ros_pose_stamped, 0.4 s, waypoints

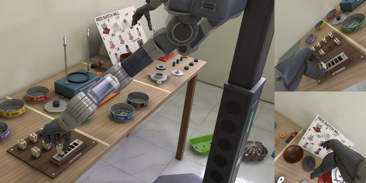R 553 -248 251, 0 0 -100, 100 0 0, 96, tips 15 -12 123, 21 106 124, 4 106 125, -13 107 122, -28 104 102. L 284 585 69, 0 0 -100, -100 -7 0, 12, tips 15 -28 124, 15 -64 125, 7 -45 63, -10 -42 56, -22 -42 51. Base. Camera -370 1111 742, 49 -72 -48, -81 -59 7
right_pose: {position: {x: 0.5531, y: -0.2481, z: 0.2512}, orientation: {x: -0.707, y: -0.707, z: 0.000, w: 0.001}}
right_gripper: {position: 0.0960}
right_thumb: {thumb_x: 0.0149, thumb_y: -0.0120, thumb_z: 0.1231}
right_index: {index_x: 0.0211, index_y: 0.1056, index_z: 0.1242}
right_middle: {middle_x: 0.0039, middle_y: 0.1063, middle_z: 0.1253}
right_ring: {ring_x: -0.0126, ring_y: 0.1067, ring_z: 0.1216}
right_little: {little_x: -0.0282, little_y: 0.1043, little_z: 0.1022}
left_pose: {position: {x: 0.2839, y: 0.5849, z: 0.0686}, orientation: {x: -0.731, y: 0.682, z: -0.001, w: 0.001}}
left_gripper: {position: 0.0115}
left_thumb: {thumb_x: 0.0152, thumb_y: -0.0280, thumb_z: 0.1241}
left_index: {index_x: 0.0151, index_y: -0.0640, index_z: 0.1249}
left_middle: {middle_x: 0.0066, middle_y: -0.0451, middle_z: 0.0629}
left_ring: {ring_x: -0.0100, ring_y: -0.0419, ring_z: 0.0563}
left_little: {little_x: -0.0219, little_y: -0.0419, little_z: 0.0513}
base: {forward: 0.0000, left: 0.0000, turn_left: 0.000}

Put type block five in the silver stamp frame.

right_pose: {position: {x: 0.5528, y: -0.2478, z: 0.2513}, orientation: {x: -0.707, y: -0.707, z: 0.000, w: 0.001}}
left_pose: {position: {x: 0.2842, y: 0.5843, z: 0.0662}, orientation: {x: -0.732, y: 0.682, z: 0.000, w: 0.001}}
left_gripper: {position: 0.0000}
left_thumb: {thumb_x: 0.0163, thumb_y: -0.0396, thumb_z: 0.1214}
left_index: {index_x: 0.0166, index_y: -0.0529, index_z: 0.1215}
left_middle: {middle_x: 0.0066, middle_y: -0.0452, middle_z: 0.0630}
left_ring: {ring_x: -0.0104, ring_y: -0.0417, ring_z: 0.0567}
left_little: {little_x: -0.0216, little_y: -0.0423, little_z: 0.0508}
base: {forward: 0.0000, left: -0.0001, turn_left: 0.000}
